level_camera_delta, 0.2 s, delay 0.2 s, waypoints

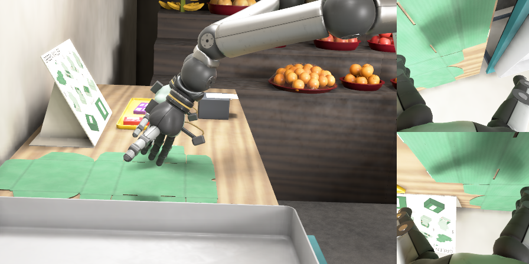R -134 445 1626, -61 78 13, -3 14 -99, 126, tips 0 -103 125, 23 101 129, 0 101 129, -23 101 129. L -115 419 1246, -54 83 -14, -18 -28 -94, 126, tips 0 102 125, 23 -101 129, 0 -101 129, -23 -101 129. Base. Camera 1309, 1 27 96, 100 -4 0

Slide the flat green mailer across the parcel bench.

R500500500t500500500i500500500m500500500r500500500 L489534493517474511500t500501499i500499499m500499499r500499499 B501500500
